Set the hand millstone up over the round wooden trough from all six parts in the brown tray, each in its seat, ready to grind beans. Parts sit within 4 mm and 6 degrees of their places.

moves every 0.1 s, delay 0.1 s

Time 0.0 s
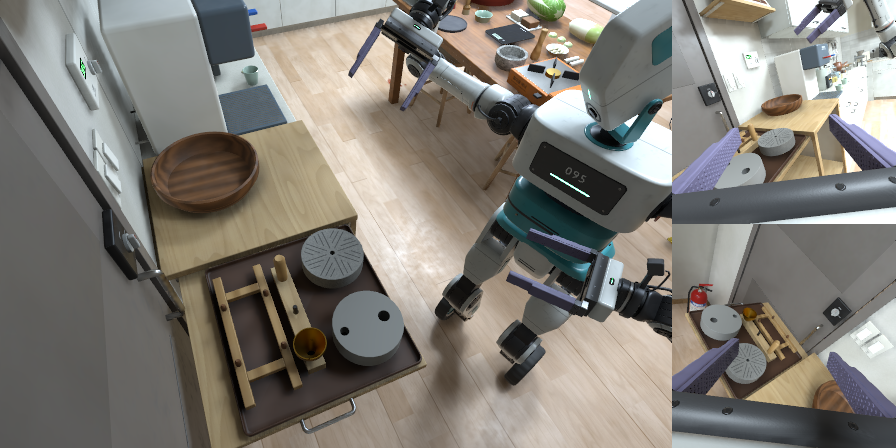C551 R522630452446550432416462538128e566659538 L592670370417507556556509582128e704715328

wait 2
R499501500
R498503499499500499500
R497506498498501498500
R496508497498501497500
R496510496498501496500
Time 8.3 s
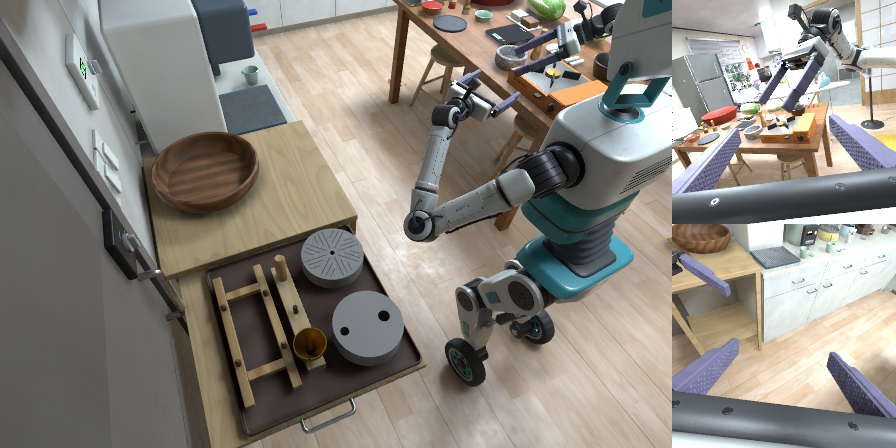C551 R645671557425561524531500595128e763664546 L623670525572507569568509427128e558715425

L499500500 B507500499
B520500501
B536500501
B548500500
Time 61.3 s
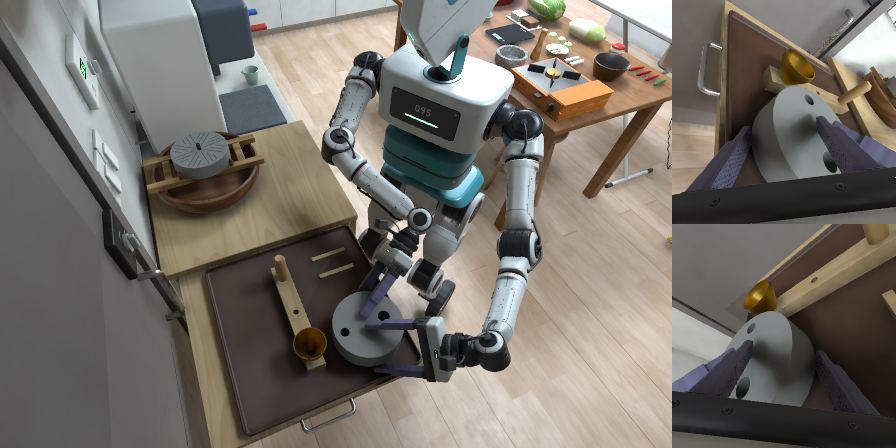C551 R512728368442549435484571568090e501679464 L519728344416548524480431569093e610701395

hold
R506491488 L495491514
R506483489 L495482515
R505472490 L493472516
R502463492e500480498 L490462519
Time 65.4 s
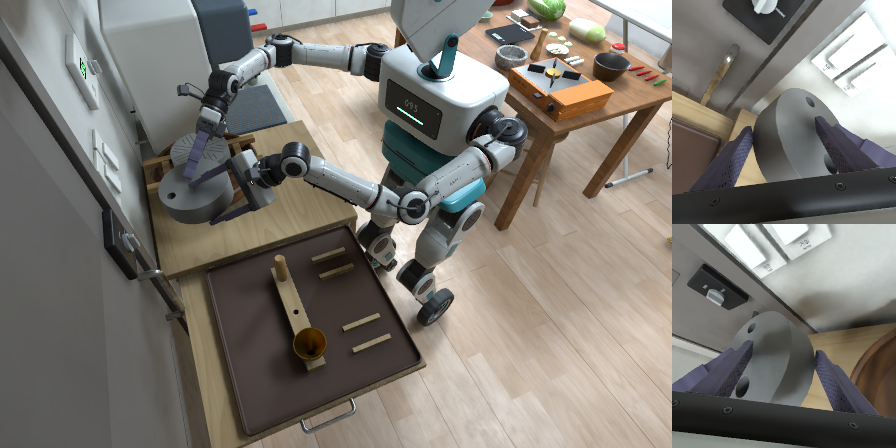C551 R400682446463552423469571563089e459660564 L413681424413549502461428558089e538684418

B500500429
B500500433
B500500440
R513483485 B500500450
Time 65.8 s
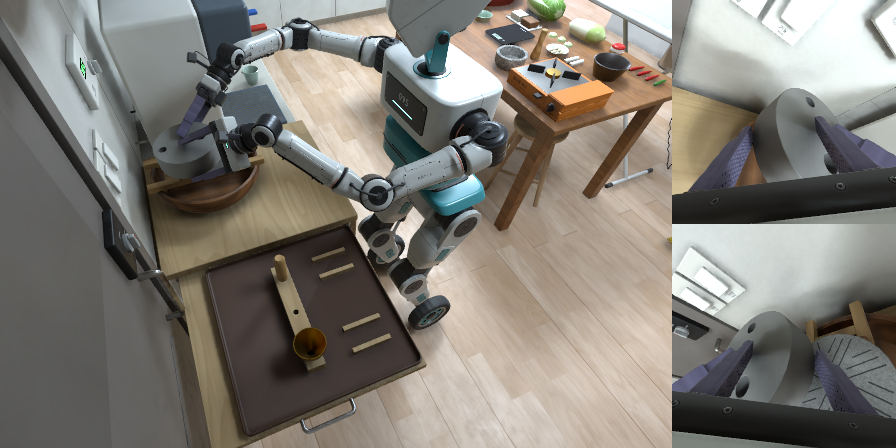C551 R391681485448552432482571568089e473660588 L399681461415549520473428565089e520684429

L502484514 B500500462
R512483482 L503484512 B500500475
B500500489
R511483481 L504483512
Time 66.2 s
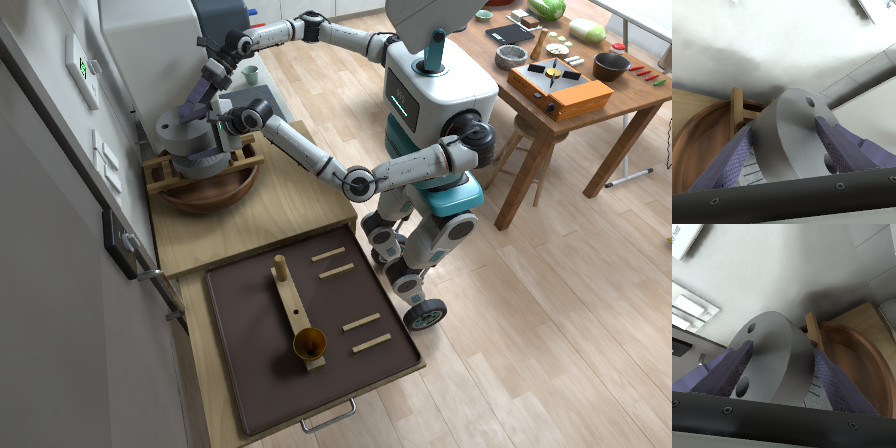C551 R389682500442552437488571569089e480660597 L395681476417549527479428567089e514684434

hold
hold
hold
R512488486500495505500 L505489516497503504500
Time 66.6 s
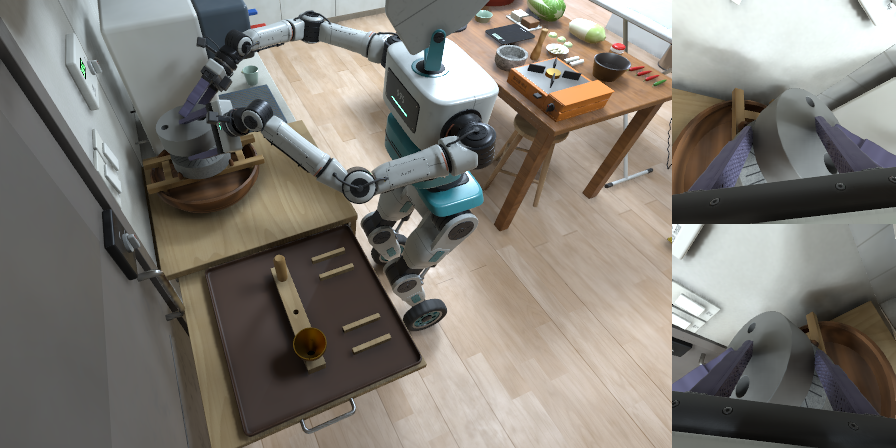C551 R389681499443552436488571569089e479660596 L396681474417549526479428566089e514684433

R515493485500495507500 L508494516497503506500
R516497484500495507500 L509498515497503506500
R515495485500494507500 L508496516497503505500
R513490485 L506491516
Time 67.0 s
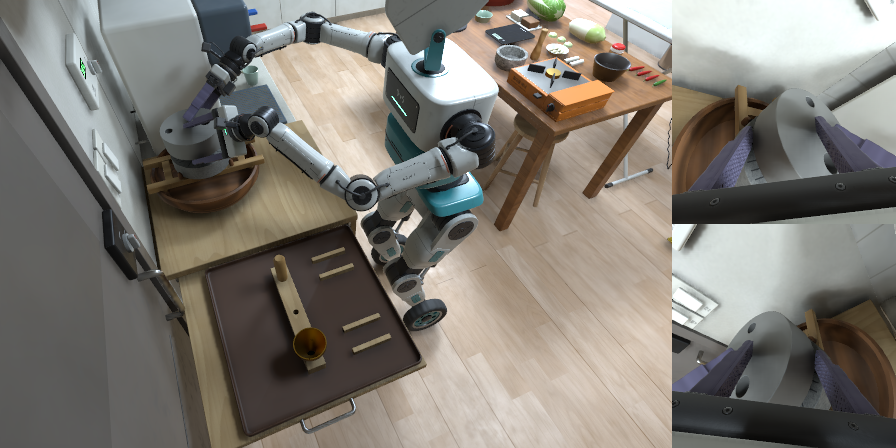C551 R391686499441549435484571568089e480663599 L398686474415546525480428567089e516691431

R512486485 L504486516497504504500
hold
L502483516497504503500
R510483485
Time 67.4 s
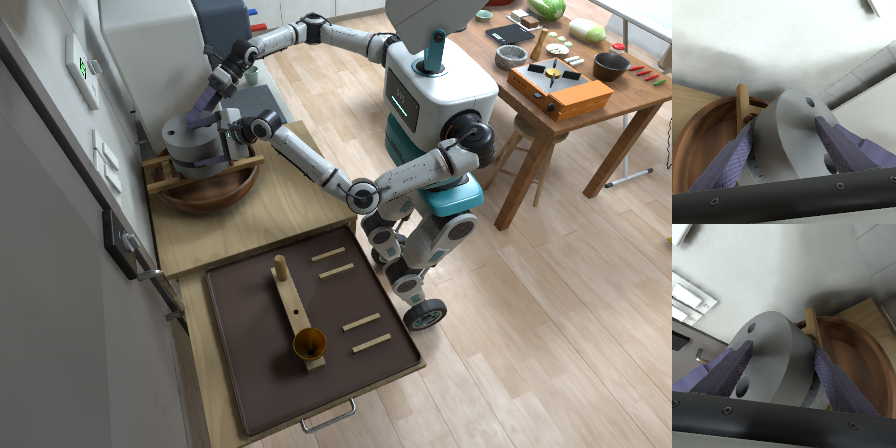C551 R392687499442549435484571568089e481663599 L398687474415546525481428567089e517692431

hold
L503484516
R511484485
R510485485501496505511 L502486515497504503510
R509486487 L503487513
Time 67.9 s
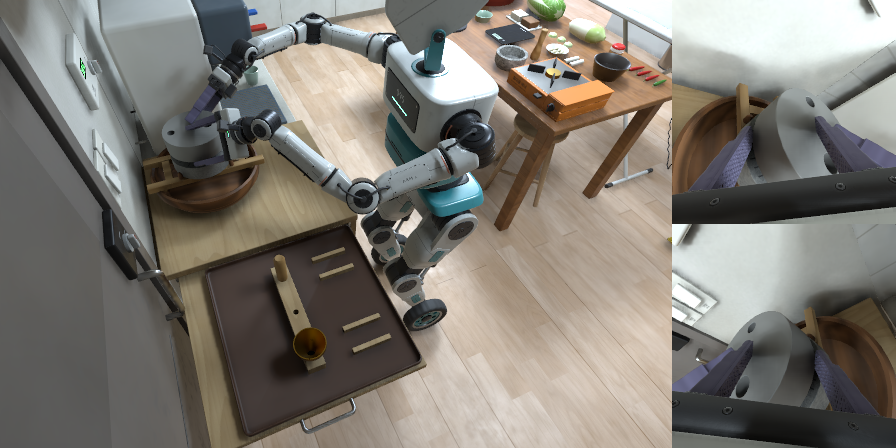C551 R392687499442549435484571568089e481663599 L398687474415546525481428567089e517692431

R509487490 L504487510
R507486493 L504486508
R504485498500497503500 L504487505497502502500
R501486501 L503490498499501501500
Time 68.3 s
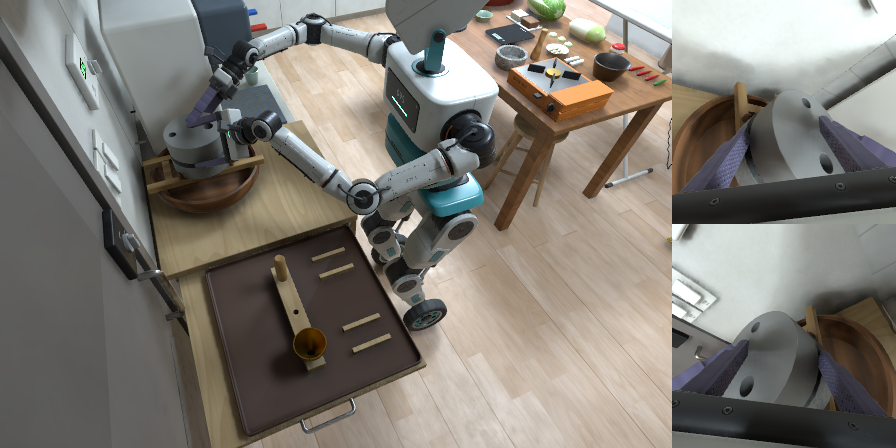C551 R392688499442549435482570569101e481664599 L398687475415546526483429568100e517692431

R500487503499500502500 L502491496500500501500
R500487501499501502500 L502493494500499501500
R500493501500501501500 L502490497500499502500
R499499504500501500500 L501494500
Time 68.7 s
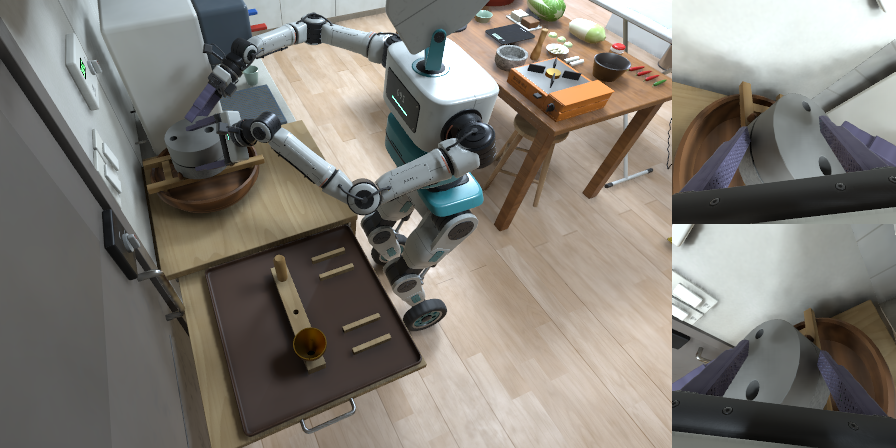C551 R391686500442549435482571569100e481663599 L399686473415545526482428567100e517691430

R498502505499501499500 L499503498500499499500
R498502503
R499501501 L499502498
hold
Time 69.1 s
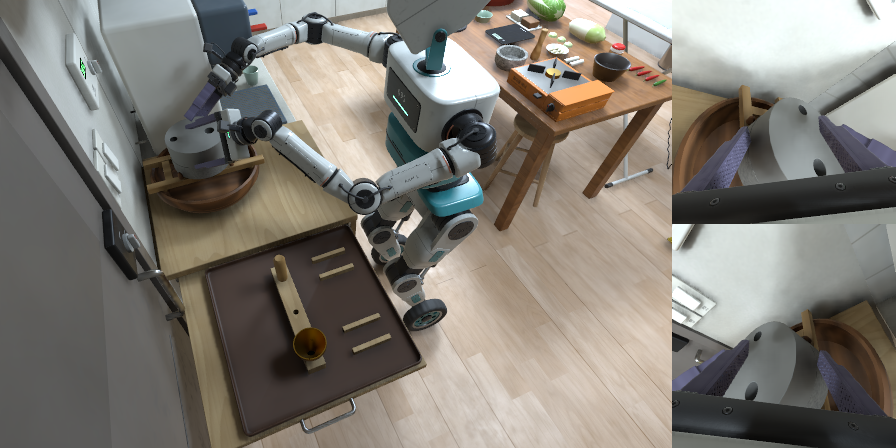C551 R391686502441549435484571568100e481664600 L399686473415546525481429567099e517691430

hold
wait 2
R500499500
R500498500 L500499499
hold
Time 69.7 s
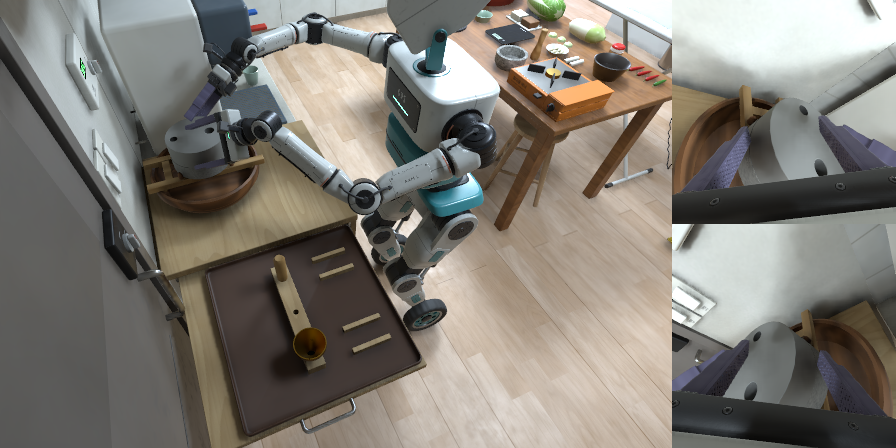C551 R391687502441549435484571568100e481664600 L399687472415546525481429567099e517692430

hold
hold
R502491500 L501491499
R507484501501499501500 L504484495
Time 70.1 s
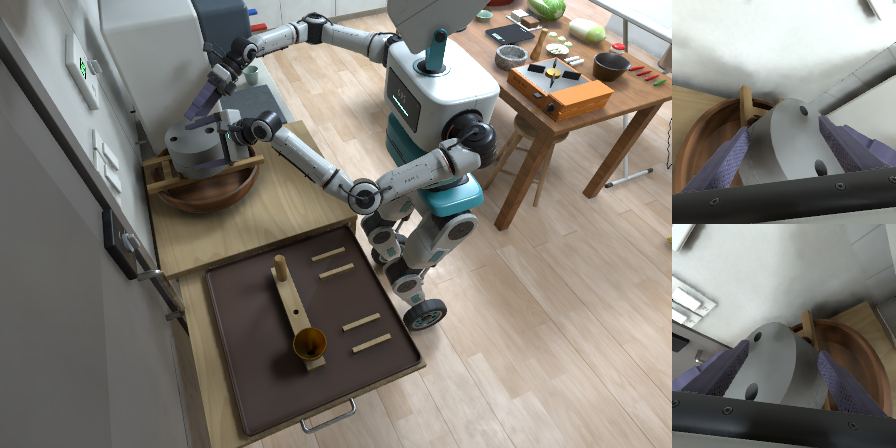C551 R391685502441549435484571568100e481663600 L399685472415546525481429567099e517691430

R522486505502496503500 L514487482497498498500
R539493508503493505500 L524497468495495496500
R550498504504490507500 L530503459494494496500
R555499495505488508500e517498523 L533508455493494495500
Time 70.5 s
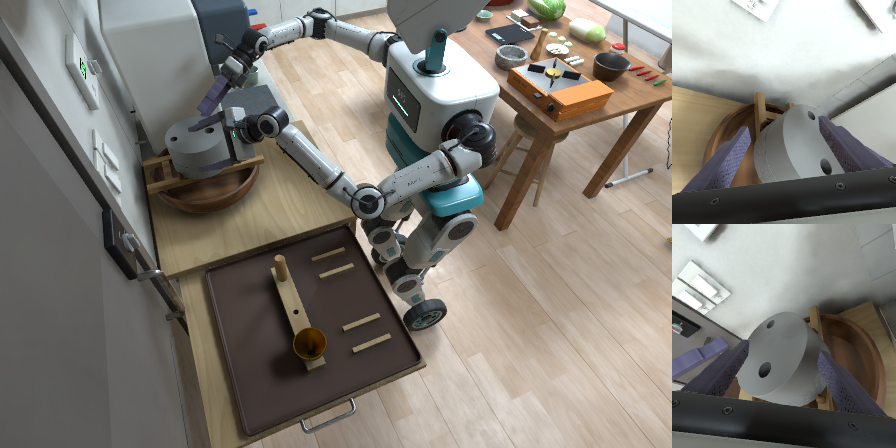C551 R406681504444547432472567569100e487663609 L408682460415550517474434570099e520691421

R555501485505488508500 L534510453492493494500
R553501477505488508461 L534511454492493494508
R549500470505487508500 L534512454493493495500
R545500464505487508500 L535513454493493495500
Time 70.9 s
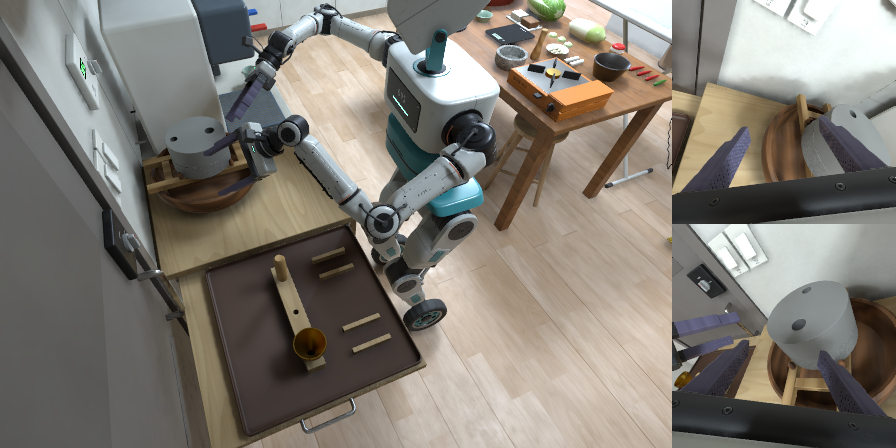C551 R428681495450546426452556567100e490662613 L422687440418557502463444574099e528695408

R542501459505489508500e486494481 L535514453492493494500
R539501457505490507500 L534514454492494494500e523506478
R537500455504489507500 L534515454493494494500
R535500455504489507500 L534515454493493494500
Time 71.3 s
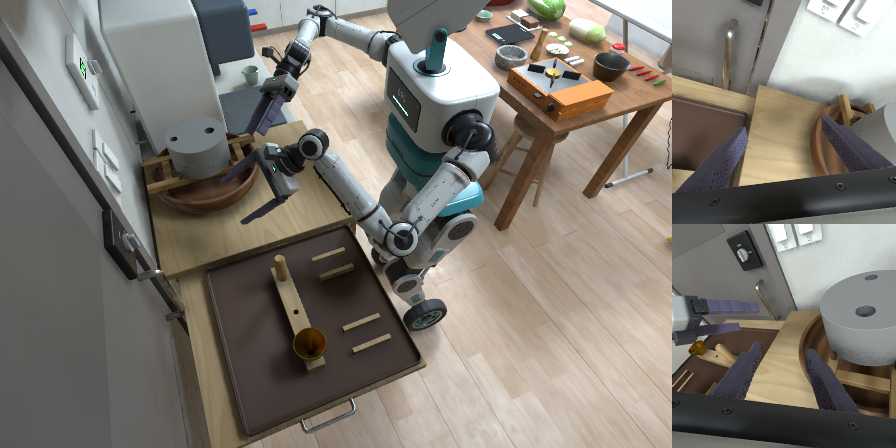C551 R445681476458546422435545562061e483660603 L437693420423563488452456576107e539698398

R534501454504490507500e482493462 L534514454492493495500
R533502453504490507500e483493458 L535514455492493495500
R529505452504490508500e485496455 L535514454493493494500
R526508451504489508500e488497453 L534514455493493494500
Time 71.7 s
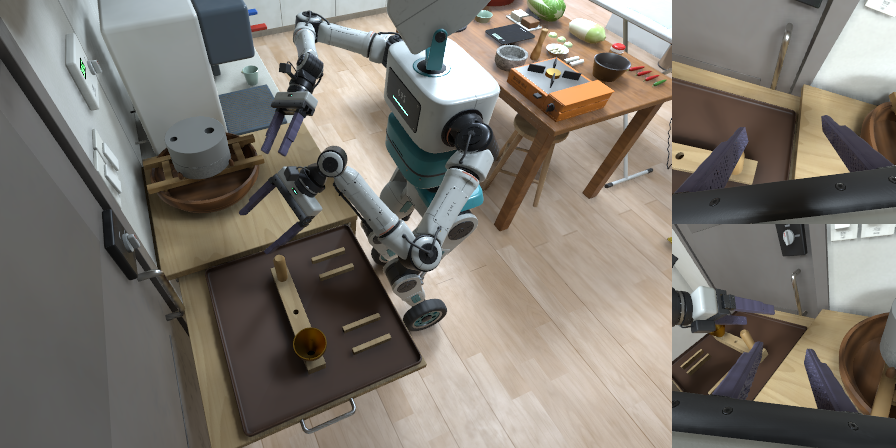C551 R459682455465547419422533553061e475658584 L452699400430566473441468574107e552698388

R522513450505488508500e491499452 L534515455493493495500
R518516450505488508500e494500452 L534513455493493495500
R514521450504489508500e498500451 L535513455492493495500
R508524451504489508500 L535513455492493495500
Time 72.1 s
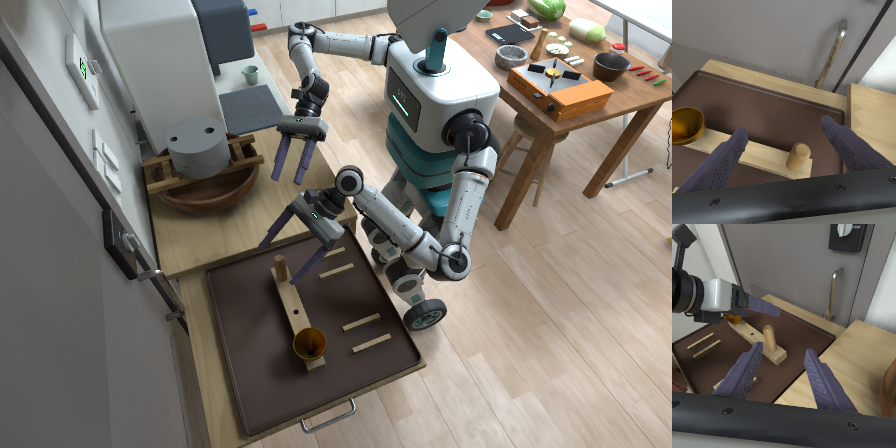C551 R467689433473549417411519541061e472657563 L467705380438567458432481571107e568697381

R502527452504489508500 L535513455493493495500
R498529454504489508500 L534512456493493495500
R494530458504490508500 L533512458493494495500
R491529463503491507500e510504462 L530511462494494495500
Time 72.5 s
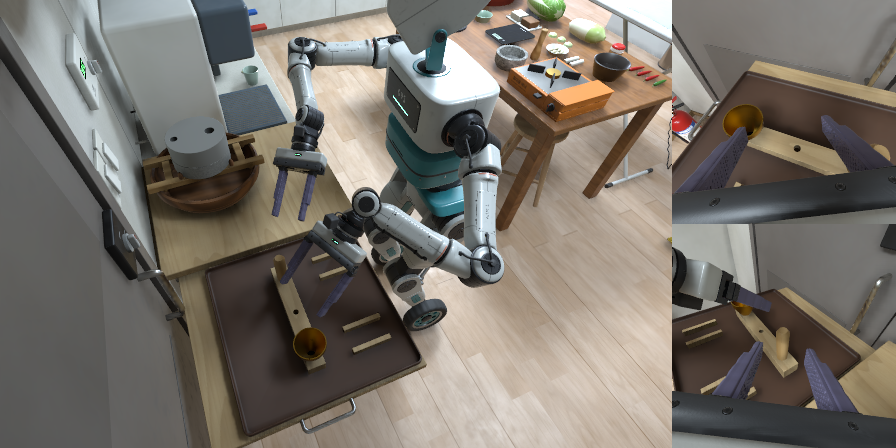C551 R467703411481553417403504525061e475660543 L484711358449565444424495564107e584692376

R491523472502494505500e509505471 L523508470495495496500
R492515481501496504500 L516505479496497498500
R495508491 L509503490498498499500
hold
